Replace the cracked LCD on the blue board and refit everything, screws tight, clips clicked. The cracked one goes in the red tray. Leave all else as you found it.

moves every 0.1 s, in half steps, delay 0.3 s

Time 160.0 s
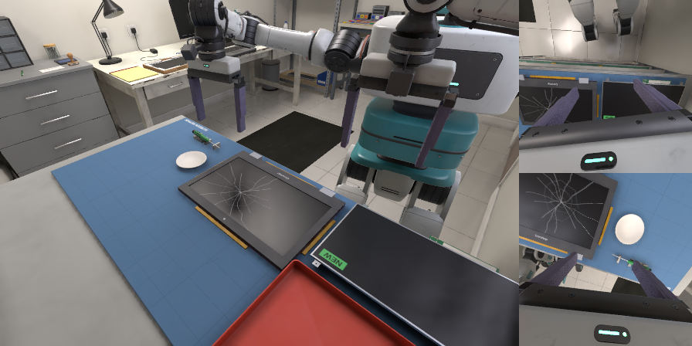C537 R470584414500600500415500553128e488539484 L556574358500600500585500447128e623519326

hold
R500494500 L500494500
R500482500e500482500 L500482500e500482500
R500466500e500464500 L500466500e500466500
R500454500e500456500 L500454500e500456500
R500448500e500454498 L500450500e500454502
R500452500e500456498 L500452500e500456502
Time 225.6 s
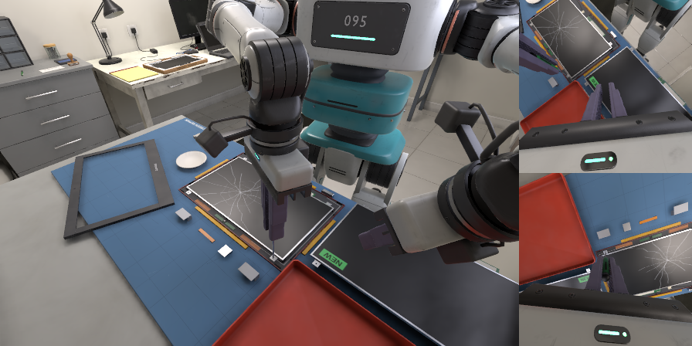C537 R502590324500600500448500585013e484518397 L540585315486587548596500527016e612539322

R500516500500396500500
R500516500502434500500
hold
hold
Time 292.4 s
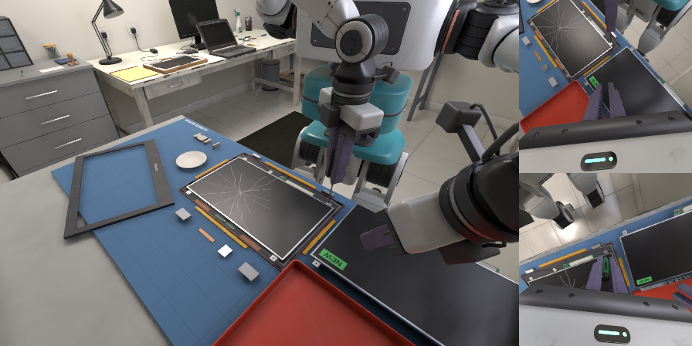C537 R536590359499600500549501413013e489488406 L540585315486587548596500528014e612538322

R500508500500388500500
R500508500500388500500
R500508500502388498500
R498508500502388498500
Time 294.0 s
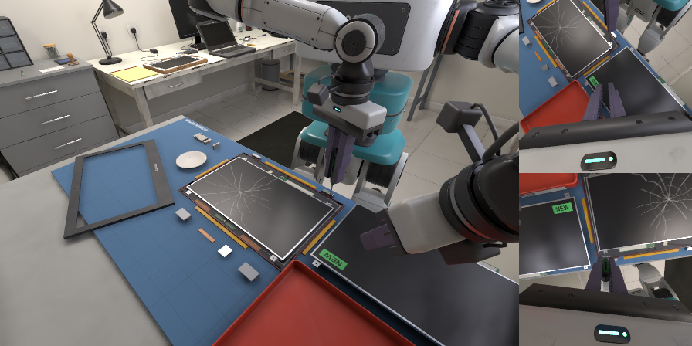C537 R536590359500600500427500569013e476509403 L540585315486587548596500528014e612538322

R498508500500386500500e499518496
R498508500500388500500
R498506500500396500500
R500496500500434500500
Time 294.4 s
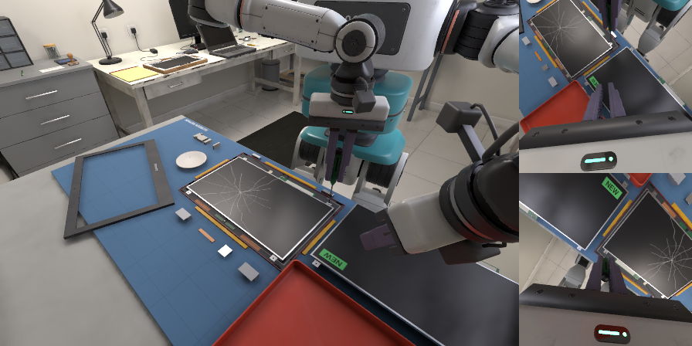C537 R536590359500600500400500502013e475512403 L540585315486587548596500528014e612538322

R500484500
R500466498
R500458500500498500500
R500472500
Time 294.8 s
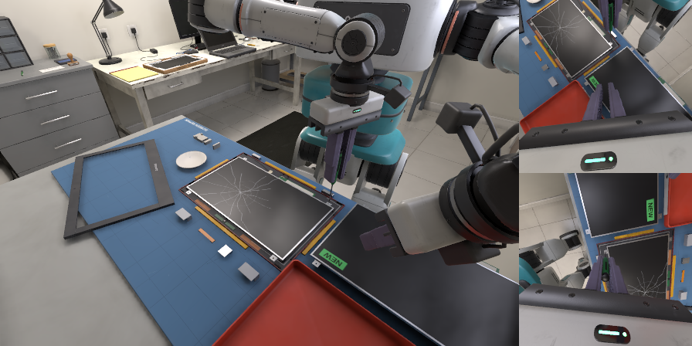C537 R536588359500600500411500454013e475514403 L540585315486587548596500528014e612538322

hold
R500500500
hold
R496500503500504500500
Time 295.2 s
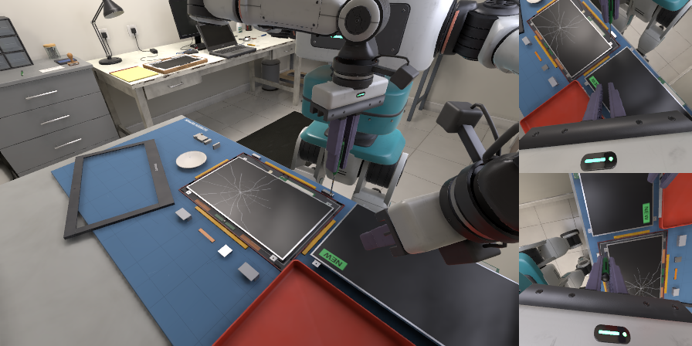C537 R536583359500600500411500454013e475511403 L540585315486587548596500528014e612538322

R474494514500518500500
R445490528500530500500
R423494541500536500500
R410498547502538502500 L497502505
R404500550502540502500e430490575 L477506526507494503500
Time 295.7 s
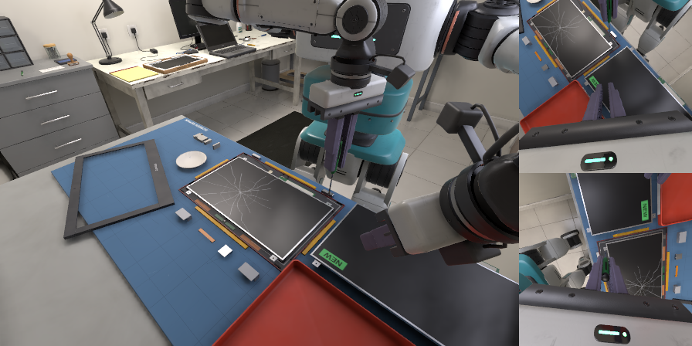C537 R532582361500600500408500462013e469510407 L540585315486587548596500528014e612538322

R404500550502540500500e435494580 L452508547513486506500
R404500550500538500500e440500586 L435510566518482510500
R405502552502538502500e446502589 L428514573518480512500
R405500552502538502500e454504589 L426514575520478511500
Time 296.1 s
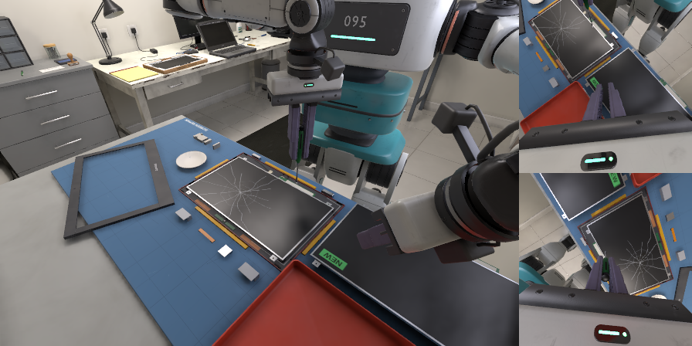C537 R512581372500600500400500491013e454509423 L537586318483585550595501531014e612541322

R406500550502538502500e459510593 L424512576520476511500
R404500550500538500500e469510593 L422514576520478511500
R404500550500538500500 L424514576520480511500
R404500550500538502500 L424512576520480511500
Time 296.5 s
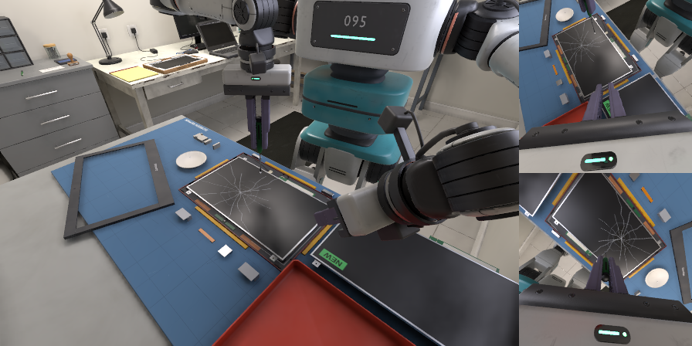C537 R492581383500600500402500519013e443510444 L521588334468576557589502546014e611548324

R404500550502538502500 L424512574518480510503
R404500550502538502500 L425514571513484508500
R404500550500538502500 L425516571511488508500e466524515
R406502550500538502500 L425514571509490507500e460522518
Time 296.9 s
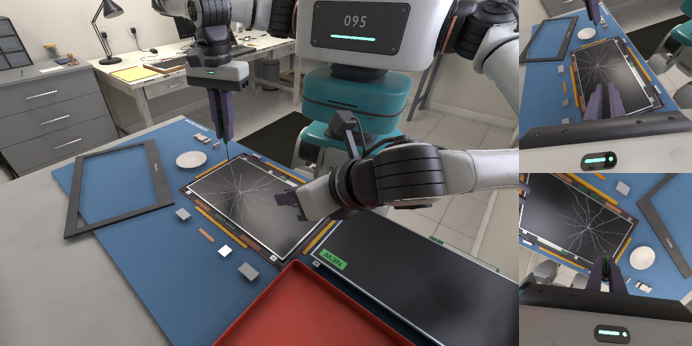C537 R471582394500600500412500547013e439514465 L504591351454564562581501559014e607557327

R414506545500538500500 L427514571507490505500
R443520528500538500500 L427516571505492503500
R476534514502536502500 L425516569503496504500
R492526503502522502500 L425516569503496504500
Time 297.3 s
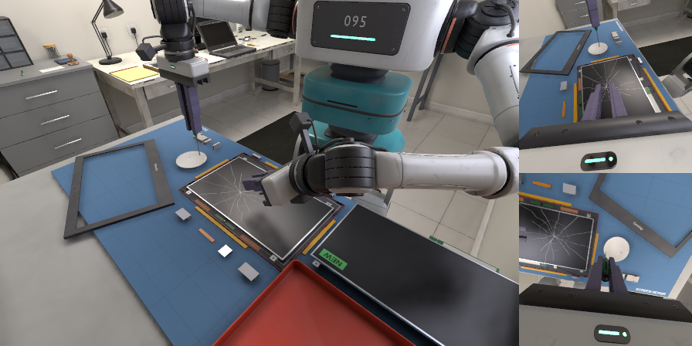C537 R450582405500600500429500570013e439518481 L487594367445556562575500566017e597563332

L427516567503494504500
L427516569
L427516569501496504500
L427516569503496504500
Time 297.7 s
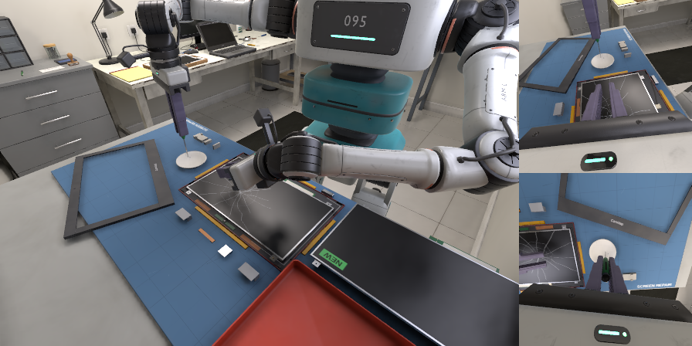C537 R444587408500600501445500584013e439520482 L471598382442553561572500569017e583566339

L431514565503494504500
L443512553
L459510538500498502500
L479506519
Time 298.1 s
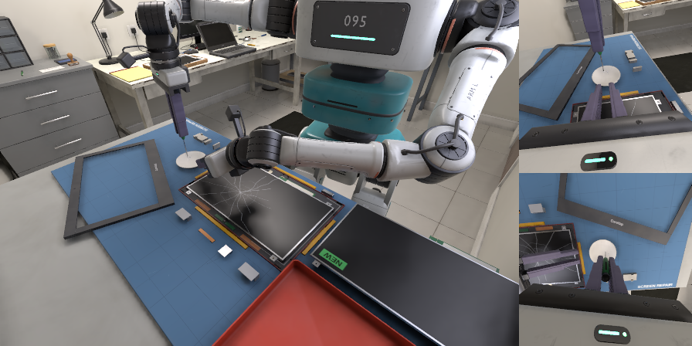C537 R444587408500600500445500584013e439520482 L455601397439551561571500571017e569567349

L495502505500498500500
hold
L500498500
hold
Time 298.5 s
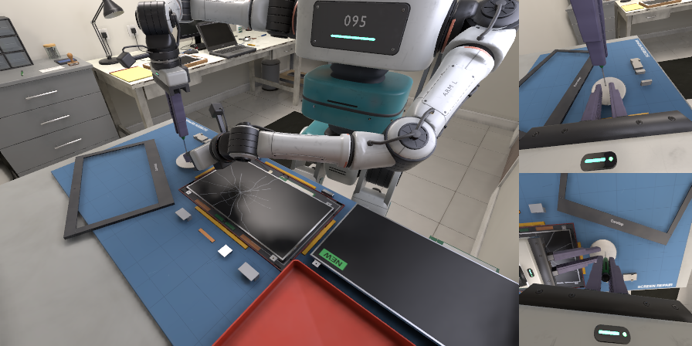C537 R444587408500600500445500583013e439520482 L447603405438550560570500572017e564567354

L500500500
hold
hold
hold
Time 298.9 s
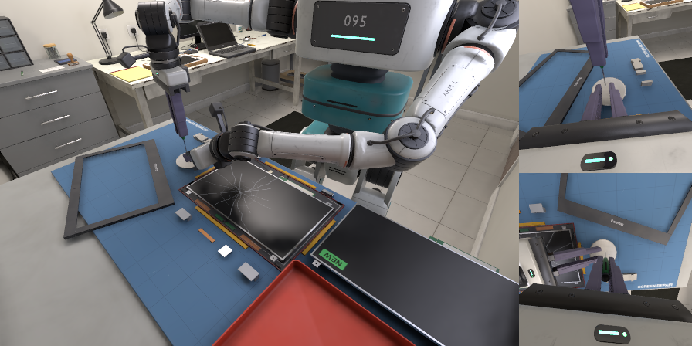C537 R444587408500600500445500583013e439520482 L447603404438550560569500572017e564567354

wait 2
R500506498 L489508510
R500512498 L478516517
R500516500 L479518519
R500514500 L486514512
L493506505
hold
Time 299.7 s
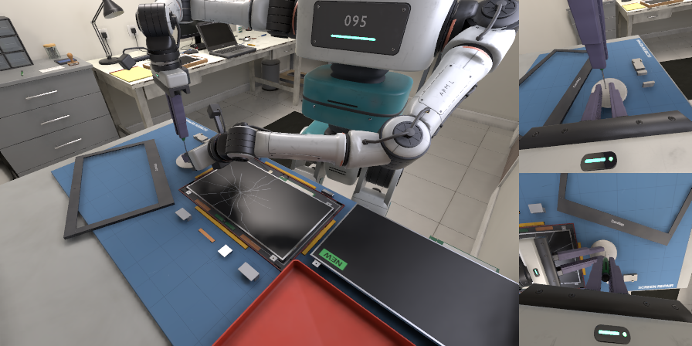C537 R444588407500600500445500583013e439520482 L444605407438550560569500572017e561567359

L500500500
L500500500500500500483
hold
hold
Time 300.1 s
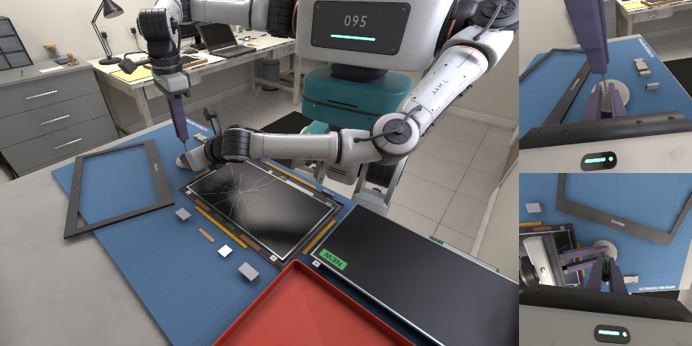C537 R444590407500600500445500583013e439521482 L443606408438550560569500572017e560567360

hold
hold
hold
hold
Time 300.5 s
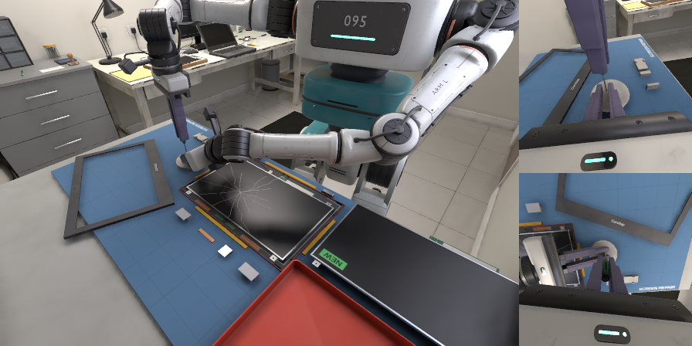C537 R444590407500600500445500583013e439521482 L443607408438550560569500572003e560567360

R500492500e502488498
R500482500e502486498
R502468500
R502464500
R502476500500500500500
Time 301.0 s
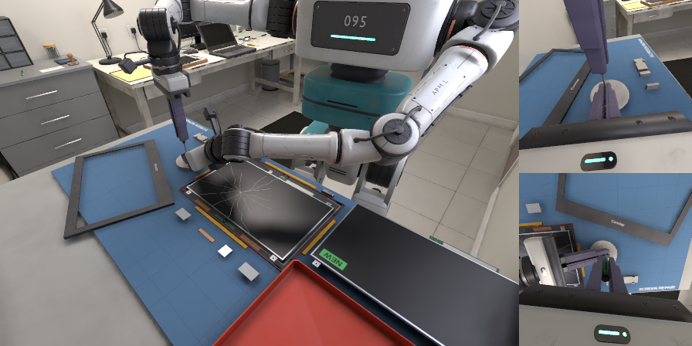C537 R444589407500600500445500584013e439519482 L443607408438550560569500572003e560568360

R500492500
hold
hold
L500500502500500500511
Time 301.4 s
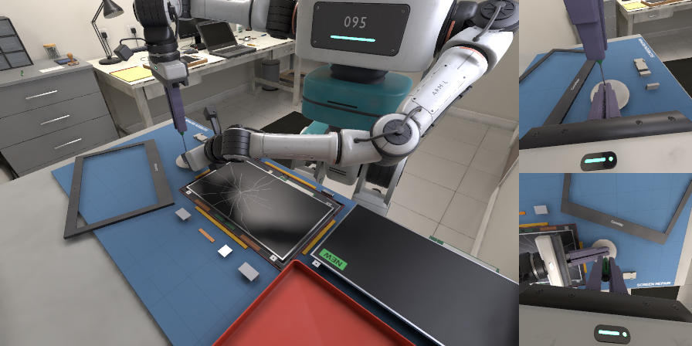C537 R445583407500600500445500584013e439518482 L443607408437550560569500572003e560567360

hold
hold
hold
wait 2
R500500500500508500500 L503496495
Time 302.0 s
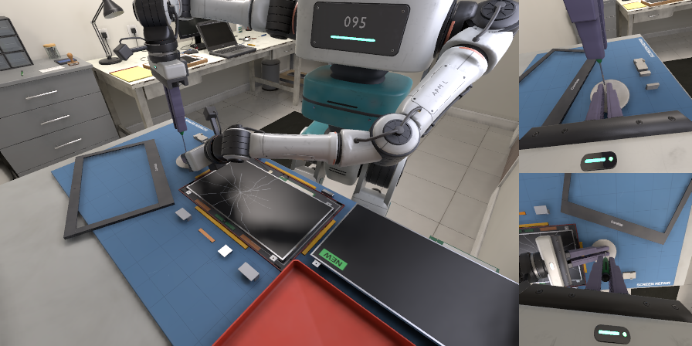C537 R444583407500600500445500584013e439518482 L443607408438550560569500572014e560567360

R500500500500546500500 L521478481
R504498501500582500500 L541462462
R526492500500576500500 L558466443
R553488500500554500500 L569478431
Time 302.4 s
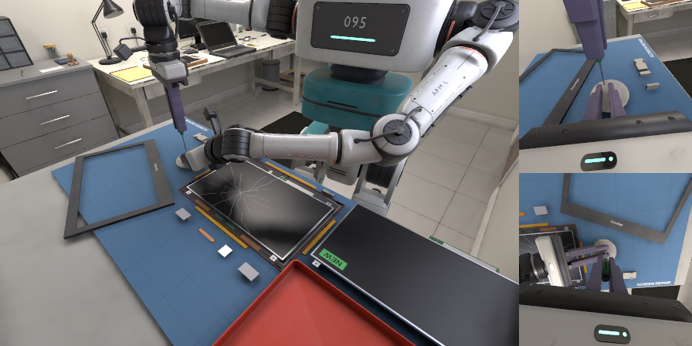C537 R444583407500600500451500587013e439518482 L444606407438550560569500572014e562567357

R579490501500542500500 L576488426
R595496502500538500500e499482480 L578494426
R601500501500538500500 L578496428
R601500501500540498500 L575498431
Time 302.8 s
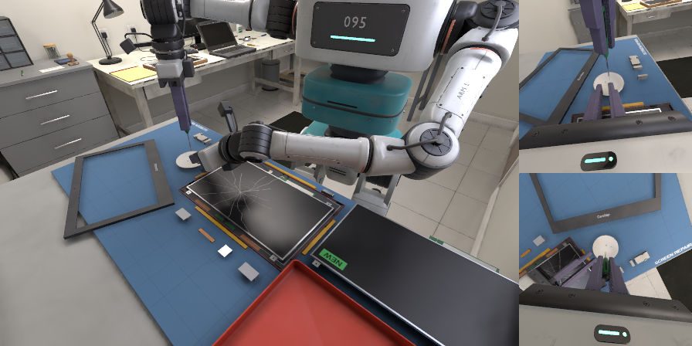C537 R452581407499600500499500600013e439517481 L457599394437550559569501572014e576567343

R599502502499540496500 L560500443
R593506503500540498500 L542498457
R563520501500540498500 L523500478
R528532500500542498500e499496482 L507500493
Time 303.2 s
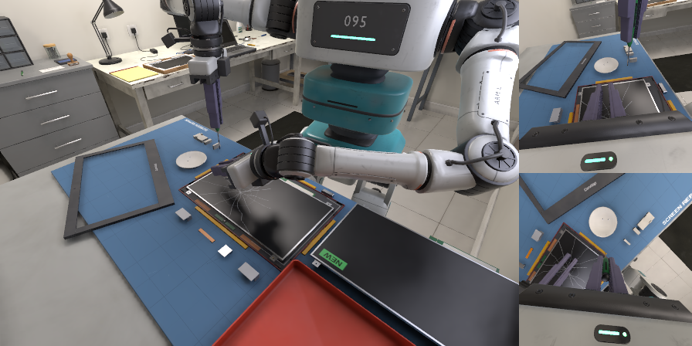C537 R474581408499600500528500596013e439513473 L474599379437550559569500573014e593568336

R506524499500562498500
R500508500500586500500
R500500500500596500500
R500500500500594500500
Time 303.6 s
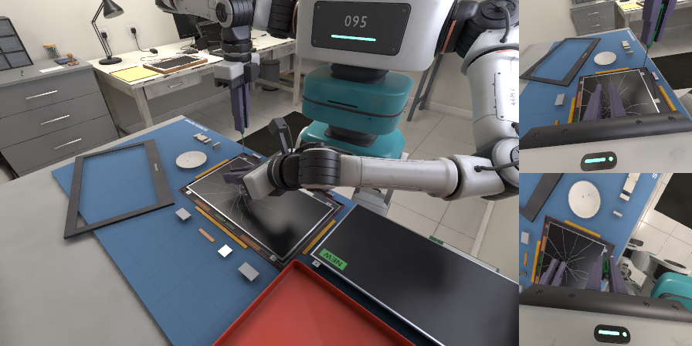C537 R485586408500600500557500582013e439511466 L478598375437550560569500572014e595568335

R500500500498588500500e502494502
R500500500498576500500
R500498500500552500500
R500500500500528500500
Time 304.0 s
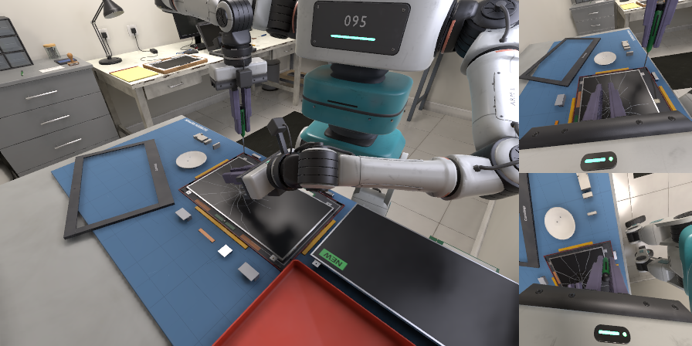C537 R485586408500600500597500526013e439511466 L478598375438550560569500572014e595568335

R500500500500514500500
hold
hold
R500510500500500500500
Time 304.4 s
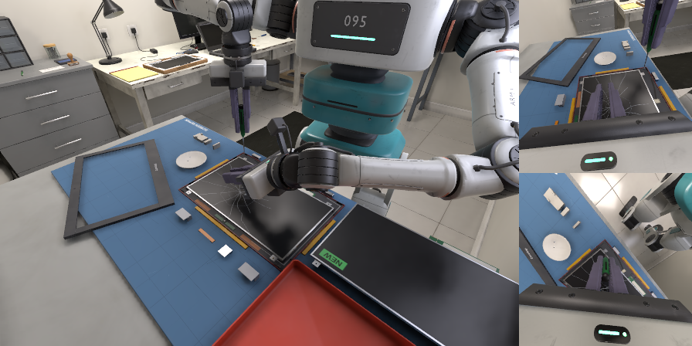C537 R485586408500600500600500492013e439511467 L478598375438550560569500572014e595568335

R500522500
R500522500
R500516500500508500500
R500510498500546500500e501496496
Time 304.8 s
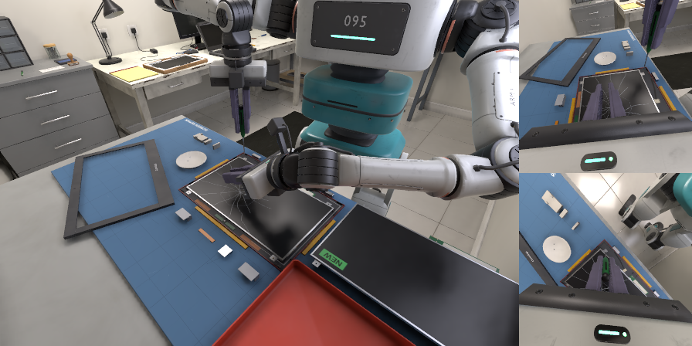C537 R486588408500600500600500491013e439512466 L478598375438550560569500572014e595568335

R500506498500588500500e502492498
R500506500500608500500
R500506500498612500500
R500506500498612500500e502496500
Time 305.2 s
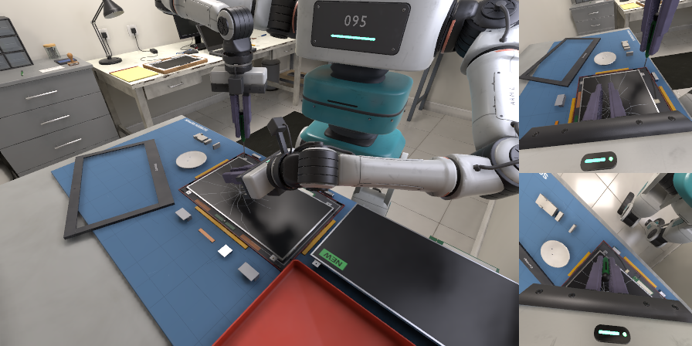C537 R486590408500600501595500468013e439511466 L478598375437550560569500572014e595568335

R500506500500612500500
R500506500500612500500
R500506500500612500500e500494500
R500506500500612498500
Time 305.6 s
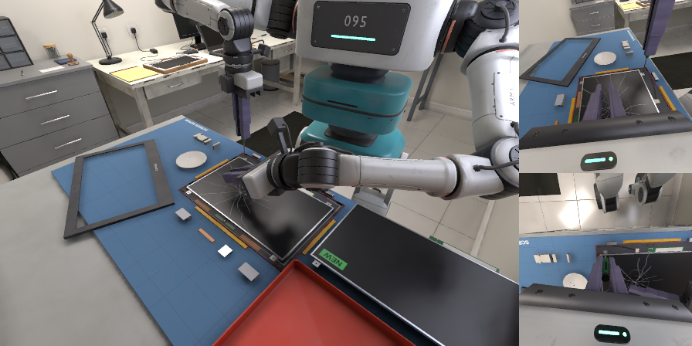C537 R486590408500600500540500408013e439510466 L478598375438550560569500572014e595567335

R500506500500604498500
R500506500500566500500
R500506500500526500500
hold
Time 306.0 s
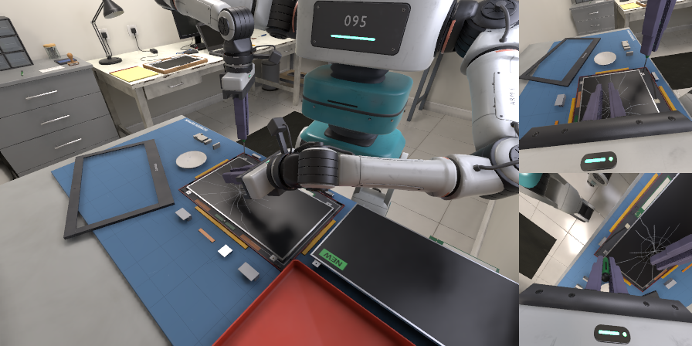C537 R486590408500600500460500408013e440509466 L478598375438550560569500572014e595568335

hold
R500510500
R500516500500492498500e500500500
R498516500500454498500
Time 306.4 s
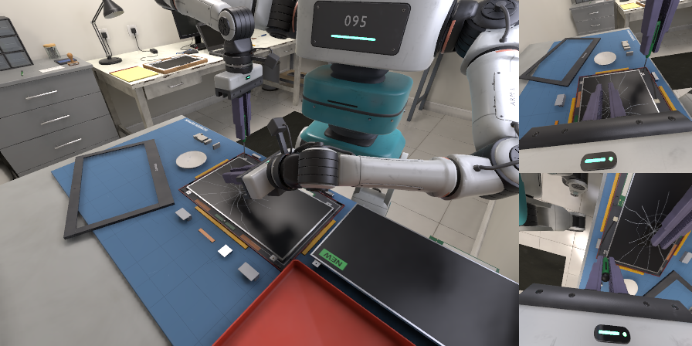C537 R486590408499600500443500418013e440509465 L478598375438550560569500572014e595568335

R498516502500412498500
R500516502500392500500
R500516502500388500500e499510496
R500516500502386500500e497506496
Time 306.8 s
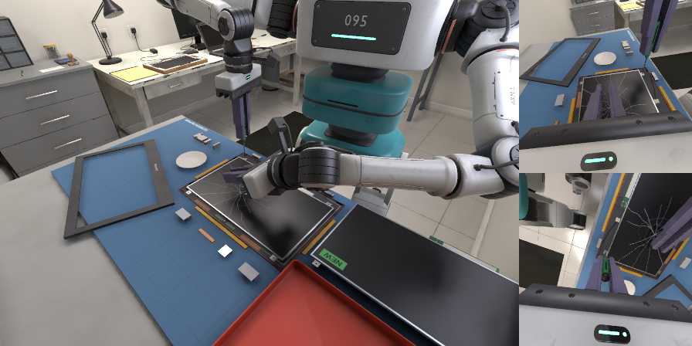C537 R486590408500600500463500407013e439509466 L478598375437550560569500572014e595567335

R498516500502386498500e498508500
R498516502500386498500e499510504
R500516502500386500500
R500516502500386500500
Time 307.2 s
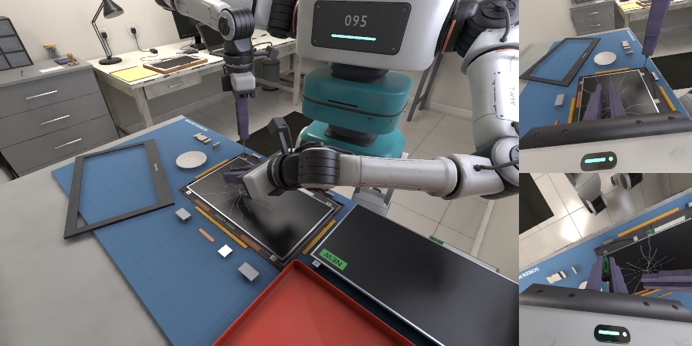C537 R486590408499600500543501410013e439510465 L478598375437550560569500572014e595568335

R498516500500388500500
R498516500500388498500e498510502
R498516500500386500500e498506500
R498516500500386500500e500506498
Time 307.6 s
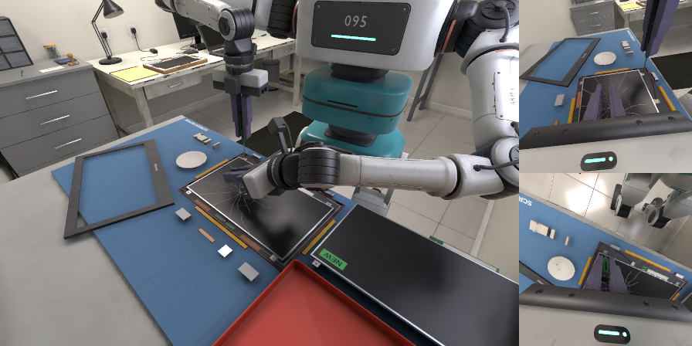C537 R486590408499600500596501472013e439512466 L478598375437550560569500572014e595568335

R498516500500388500500
R498516500500388500500
R498516500500386500500
R498516500500386500500e498510500
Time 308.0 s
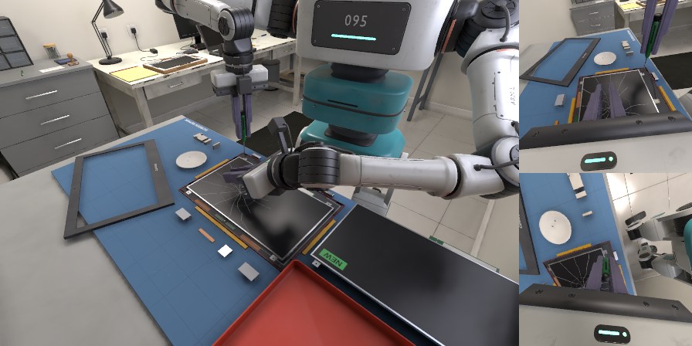C537 R486590408500600500585500553013e439512466 L478598375437550560569500572014e595568335

R498516500500388500500e498504502
R500516500500388500500
R500516500500386500500
R500516500500386498500
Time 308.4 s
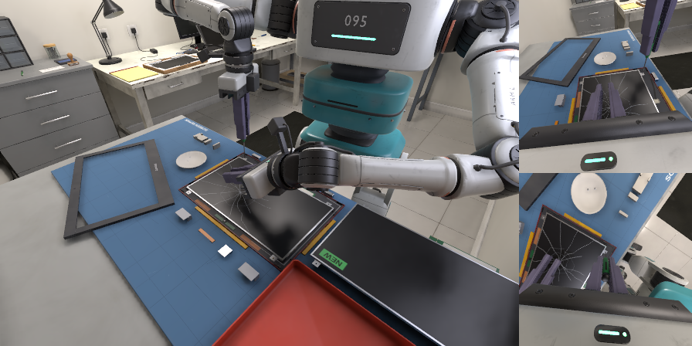C537 R486590408499600500518500598013e439513466 L478598375437550560569500572014e595567335

R498516500502388498500e497508505
R500516500500388500500e500506498
R500518500500386500500e498506500
R500518500500386500500
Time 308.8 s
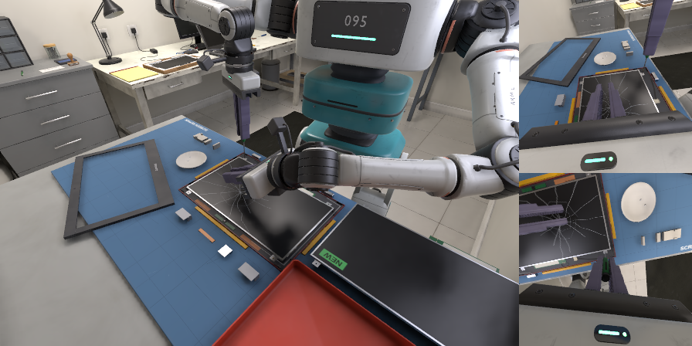C537 R486590408500600500439500579013e439514466 L478598375437550560569500572014e595568335

R500518500500388498500
R500518500500388498500
R500518500500394498500e498510502
R500518500500432500500e498506500
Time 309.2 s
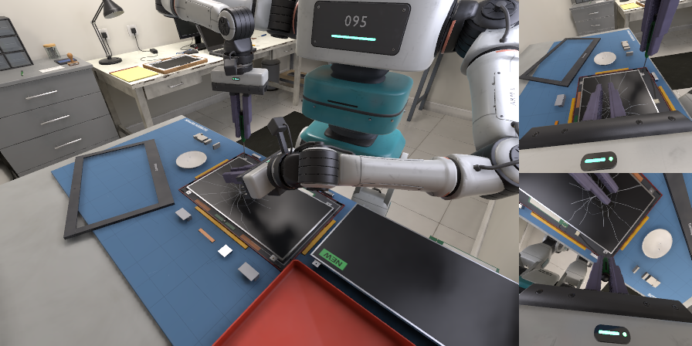C537 R486590408499600500400499508013e438515466 L478598375437550560569500572014e595568335

Re498506500
hold
hold
R498504500
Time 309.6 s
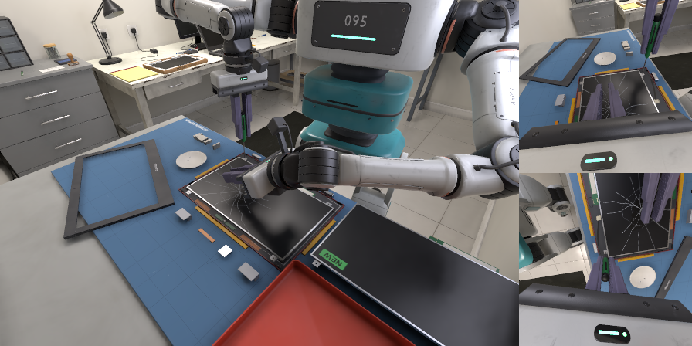C537 R486590408499600500414499450013e438515465 L478598375437550560569500572014e595567335

R498492500500506498500
R500490500500544498500
R500492500500588500500e502490500
R500498500500606500500e502488500
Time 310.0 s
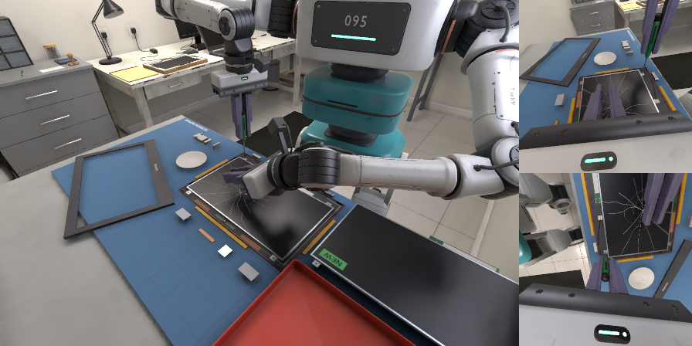C537 R486590408499600500413500450013e438515466 L478598375438550560569500572014e595568335

R500500498500610500500
R500500500500610500500
R500500500500610500500e502496498
R500502500500612500500
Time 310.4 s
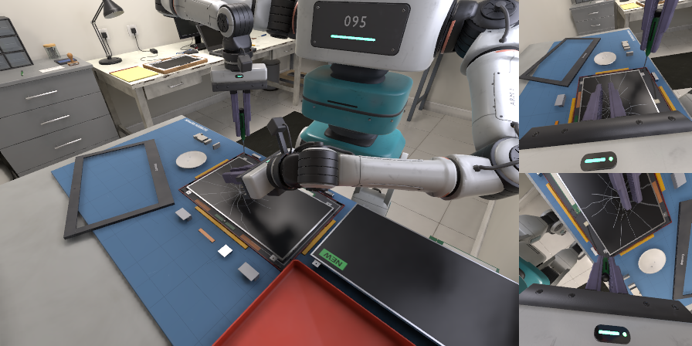C537 R486589408500600500401500511013e439513466 L478598375438550560569500572014e595567335

R500502500500612500500e500492502
R500500500500610498500
R500500500500610500500
R500500500500610500500e502492500
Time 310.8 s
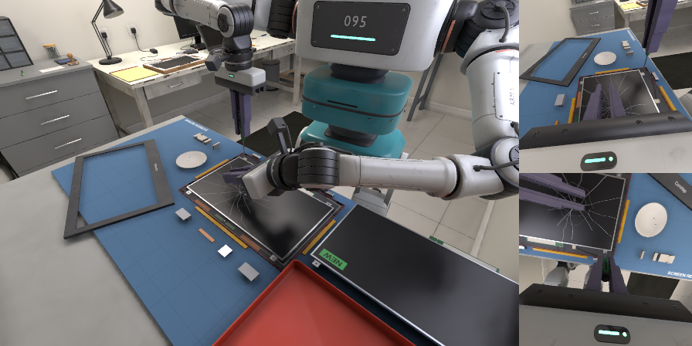C537 R485589408499600500442499582013e439512466 L478598375438550560569500572014e595568335

R500500500500610500500
R502500500498610500500
R500500500500612500500e502492500
R500500500500612500500
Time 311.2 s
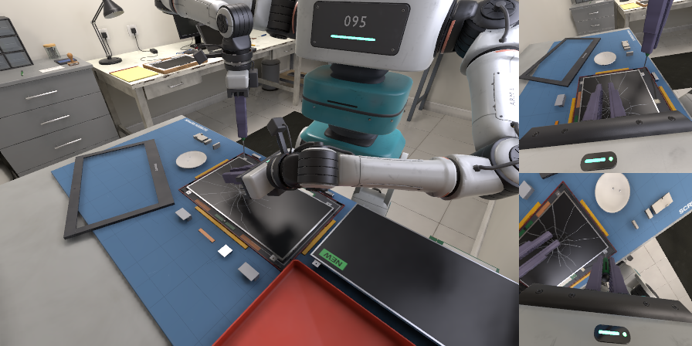C537 R485589408500600500521500598013e439511466 L478598375438550560569500572014e595568335

R500500500500610500500
R500502500500610500500e502492500
R500500500500610500500
R500500500500610500500
